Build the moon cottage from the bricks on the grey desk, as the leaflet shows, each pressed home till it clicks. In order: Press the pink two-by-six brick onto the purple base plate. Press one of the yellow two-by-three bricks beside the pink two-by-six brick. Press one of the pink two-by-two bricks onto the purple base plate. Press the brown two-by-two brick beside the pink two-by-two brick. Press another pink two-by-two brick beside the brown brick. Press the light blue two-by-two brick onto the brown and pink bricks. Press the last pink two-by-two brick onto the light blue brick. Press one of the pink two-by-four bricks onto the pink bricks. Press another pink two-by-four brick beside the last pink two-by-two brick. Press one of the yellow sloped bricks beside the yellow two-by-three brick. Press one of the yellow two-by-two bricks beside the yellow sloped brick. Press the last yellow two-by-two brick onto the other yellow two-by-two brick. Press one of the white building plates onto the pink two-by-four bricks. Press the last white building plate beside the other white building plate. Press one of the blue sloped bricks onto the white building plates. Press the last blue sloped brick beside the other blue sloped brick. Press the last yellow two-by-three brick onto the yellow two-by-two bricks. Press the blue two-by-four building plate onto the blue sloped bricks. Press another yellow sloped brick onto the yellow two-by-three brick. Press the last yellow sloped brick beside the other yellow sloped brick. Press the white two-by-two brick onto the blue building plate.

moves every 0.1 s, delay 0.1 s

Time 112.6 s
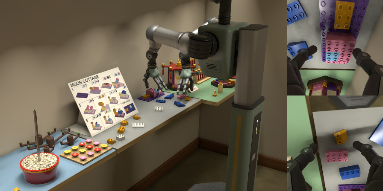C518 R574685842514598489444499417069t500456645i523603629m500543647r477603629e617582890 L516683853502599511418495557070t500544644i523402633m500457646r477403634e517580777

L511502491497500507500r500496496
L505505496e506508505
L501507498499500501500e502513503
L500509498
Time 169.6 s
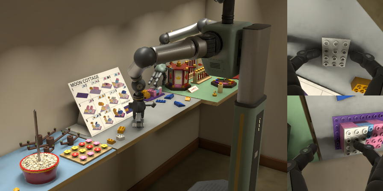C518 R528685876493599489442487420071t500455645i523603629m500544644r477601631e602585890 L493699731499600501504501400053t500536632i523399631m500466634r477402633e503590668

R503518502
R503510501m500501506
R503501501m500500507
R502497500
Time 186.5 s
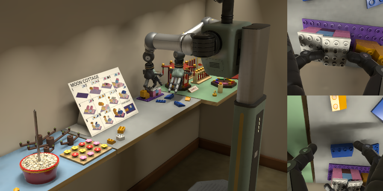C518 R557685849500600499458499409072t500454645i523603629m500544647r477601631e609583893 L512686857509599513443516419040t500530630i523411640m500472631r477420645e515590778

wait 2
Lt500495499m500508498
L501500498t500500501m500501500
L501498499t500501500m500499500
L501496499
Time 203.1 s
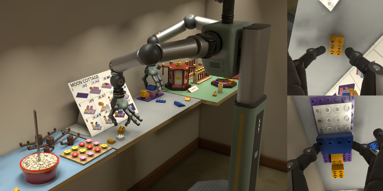C518 R513684856501600501581499441057t500463644i523578645m500537646r477578645e577576869 L471687709506600499402506517038t500529645i523402633m500474646r477397629e508584660

hold
hold
R502503500t500519496m500470493
R502500500t500501500m500500501 Li500496496
R502498500t500499500
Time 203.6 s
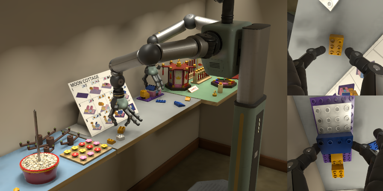C518 R513684856502600501581499441057t500463644i523578645m500537646r477578645e577575869 L471687709506600499402506517038t500529645i523402634m500474646r477397629e509584659

R502496500m500501500
R502491500
R502487500t500499500i500502499r500502499
R502486500t500492501i500524485m500491499r500524485 Li500496496
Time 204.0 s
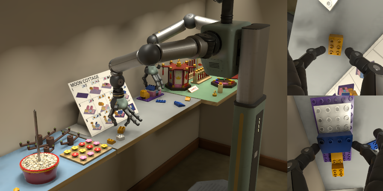C518 R513682856502600500581499441062t500461644i523578645m500540647r477578645e577574870 L471687710506600499402506517038t500529645i523403634m500474646r477397629e509584659

R502489500t500501500i500520489m500483497r500519489
R506494497501500501500t500513499i500510494m500469492r500510495
R512499493502499503500t500490500i500509493m500511501r500509493
R520502488502499505500t500490500 Li500496497
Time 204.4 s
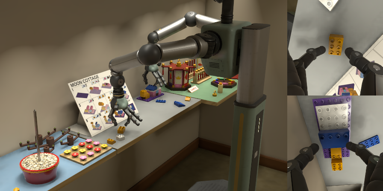C518 R514678856501600501581500441046t500460645i523596634m500524644r477596635e579571871 L471687709506600499402506517038t500529645i523403634m500474646r477397629e509584659

R526503486503500506500t500490500e516496514
R521504488503500505500m500506500
R513505493502500504500t500502500m500504500 Li500496496
R505507497 Li500496497
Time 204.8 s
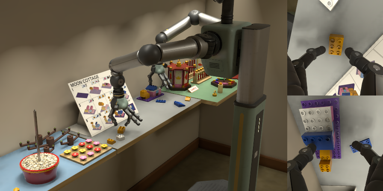C518 R522679851493600505581509442071t500453645i523602630m500541647r477602630e585570877 L471687710506600499402506517038t500529645i523401632m500474646r477397629e509585659

R503511499
R502512500
R504516499
R504521499t500501500
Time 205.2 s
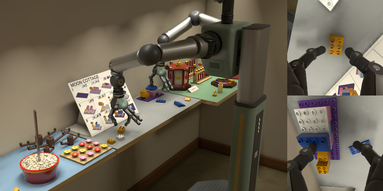C518 R523681850490599507580512442071t500454645i523602629m500543647r477602629e586571877 L471687709506600499402506517038t500529645i523398630m500474646r477397629e509585659

R503523499
R503522500t500504501
hold
R501511501t500506503
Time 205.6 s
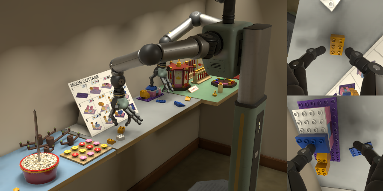C518 R524683850486599510579517442074t500452643i523602629m500543647r477602629e586573878 L471687709505600499402505517038t500529645i523397629m500474646r477397629e508584660

R500502502t500506503
R500497502t500507503
R501495501
R502496500
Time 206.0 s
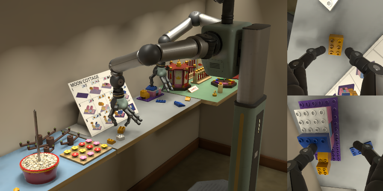C518 R523682850489599509580514442070t500455645i523602629m500543647r477602629e586572878 L470687710506600499402506517038t500529645i523397629m500474646r477397629e508585660

R503497499
Rt500501500
Rt500498499
R501499501t500497499
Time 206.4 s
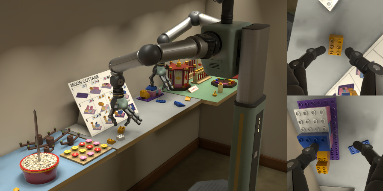C518 R523681850491599506581511442067t500458646i523602629m500543647r477602629e586571878 L471687709506600499402506517038t500529645i523397629m500474646r477397629e509585659

R501495500
R502490499t500498499
R510489491499503499500
R519492482499506499500e502493500
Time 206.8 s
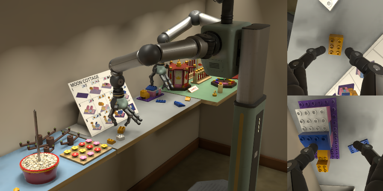C518 R523679850492599506581510442070t500456645i523602629m500543647r477602629e586570878 L471687710506600499402506517038t500529645i523397629m500474646r477397629e509585659

R528499473499509498500
R536506465498512498500
R540511461498513498500
R540511461498513498500
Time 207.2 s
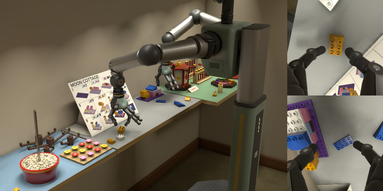C518 R535678838495600505572507431070t500455645i523602629m500543647r477602629e587570878 L471687709506600499402506517038t500529645i523397629m500474646r477397629e509585659

R540512461497513497500e492512496
R536512464497513498500e490512493
R529512471497512498500
R523511478497512498500
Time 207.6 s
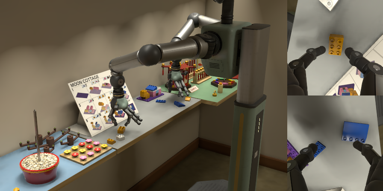C518 R551683822499600502558502418070t500455645i523602629m500543647r477602629e584575877 L471687709506600499402506517038t500529645i523397629m500474646r477397629e509585659

R515510487498511498500
R508508494498508499500
R504504498
hold
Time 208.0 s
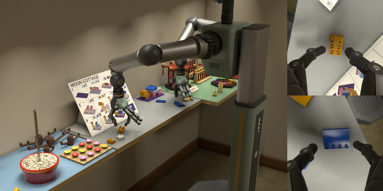C518 R558688815501600499544498410070t500455645i523602629m500543647r477602629e582581876 L471687710506600499402506517038t500529645i523397629m500474646r477397629e509585659

hold
R500505499500500501500
R499511498
R500514498
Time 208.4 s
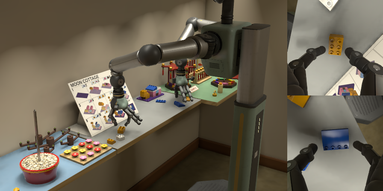C518 R558689814501600498543498410070t500455645i523602629m500543647r477602629e582582876 L471687710506600499402506517038t500529645i523397629m500474646r477397629e509585659

R501514499
R501512500
R501508501
R501503500
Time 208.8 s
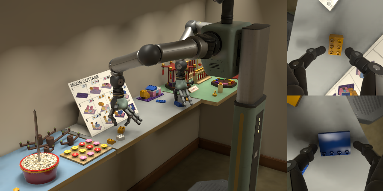C518 R558695814501600498543498410070t500455645i523602629m500543647r477602629e581586875 L471687710506600499402506517038t500529645i523397629m500474646r477397629e509585659

R501501500
hold
hold
Rt500502500m500498500
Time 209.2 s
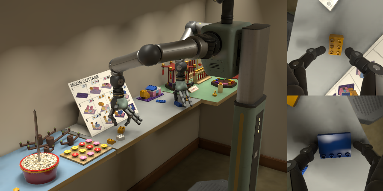C518 R558696814501600498543498410070t500455645i523602629m500543647r477602629e581587875 L471687709506600499402506517038t500529645i523397629m500474646r477397629e509585659

Rt500505500m500495500
R501499500t500509500m500491500
Rt500511500m500489500
Rt500504500m500494499
Rt500516497i500498502m500474494r500496503
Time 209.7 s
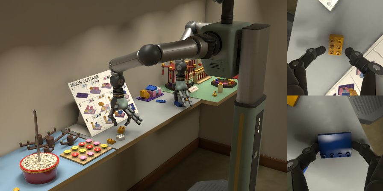C518 R558696814501600498543498410060t500461645i523602629m500538647r477602629e581587875 L471687709506600499402506517038t500529645i523397629m500474646r477397629e509585659

Rt500528492i500495504m500456483r500494505
Rt500535488i500492506m500449477r500494505
Ri500493506r500494505
Rt500537487i500494505m500448476r500494505
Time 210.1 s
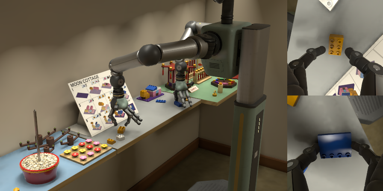C518 R558696814501600498543498410057t500462645i523596634m500536646r477597634e581587875 L471687710506600499402506517038t500529645i523397629m500474646r477397629e509585659

Ri500493505r500493505
Rt500536488r500493504
R501498500r500493504
R501493500i500496503r500493504
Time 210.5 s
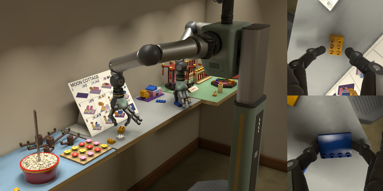C518 R558696814501600498543498410057t500463645i523589640m500537646r477589639e581587875 L471687710506600499402506517038t500529645i523397629m500474646r477397629e509585659

R501487501i500495503r500493504
R498479507501498500500i500496502r500493504
R492472515501495500500i500500499r500494503e507475505
R481472528500492500500i500499500e513473509
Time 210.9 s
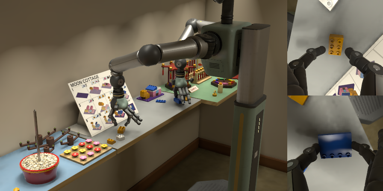C518 R557689816500600499546499411057t500463645i523584643m500537646r477581644e582583876 L471687709506600499402506517038t500529645i523397629m500474646r477397629e509585659

R473476540500490500500i500497502r500497501
R469480547500490500500i500494503
R466482551500490500500
R465483552500489500500i500498501
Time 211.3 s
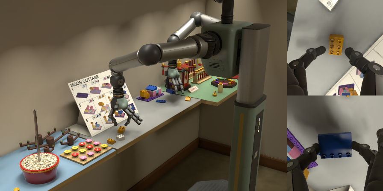C518 R544679834501600499558499418057t500463645i523581644m500537646r477578645e589573881 L471687710506600499402506517038t500529645i523397629m500474646r477397629e509584659

R466484550500489500500i500498501e501488498
R466484549501489501500e497489495
R469488545501490501500e492493492
R475496538500490501500e489498491
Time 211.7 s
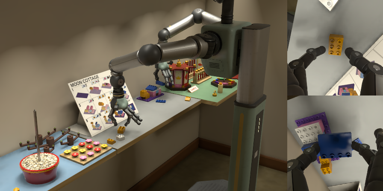C518 R528673856501600499570499429057t500463645i523579645m500537646r477578645e591568881 L471687709506600499402506517038t500529645i523397629m500474646r477397629e509585659

R482503528501490501500
R489508517501491501500
R496509507501493500500
R500505501
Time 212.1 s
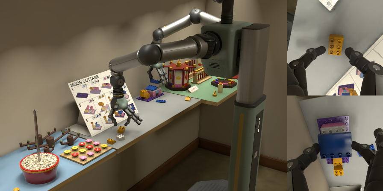C518 R521675866501600500580499440057t500463645i523578645m500537646r477578645e587568878 L471687710506600499402506517038t500529645i523397629m500474646r477397629e509585659

R502501500
R502500500500500501500
hold
R502500500 L501500500
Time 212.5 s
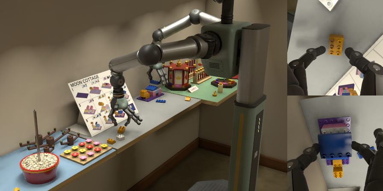C518 R520676866500600500581500441057t500463645i523578645m500537646r477578645e587569878 L471687709506600499402506517038t500529645i523397629m500474646r477397629e509585659

R502504501499500500500 L501504500500501500500
R501508502 L502509500
R501510502499499499500 L502512501500501501500
R501510501 L501513501
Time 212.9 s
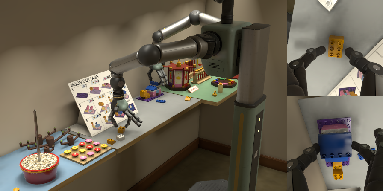C518 R520679867501600499581499441057t500463645i523578645m500537646r477578645e586570878 L471690710506600499402506518038t500529645i523397629m500474646r477397629e508585660

R501509499 L501510500
R501508499 L501507500
R501506500
R501505500
